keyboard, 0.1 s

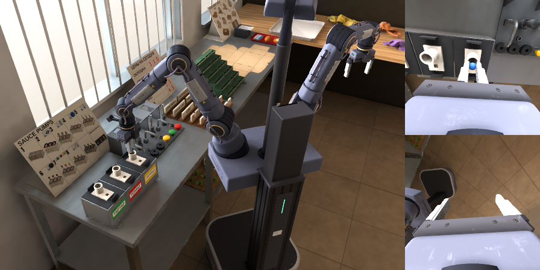R 773 855 1594, 0 100 0, 95 0 30, 110. L -318 1042 1228, 0 100 0, 45 0 89, 16. Base. Camera 1232, 0 62 79, 100 0 0

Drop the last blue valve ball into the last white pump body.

L> f3 x7
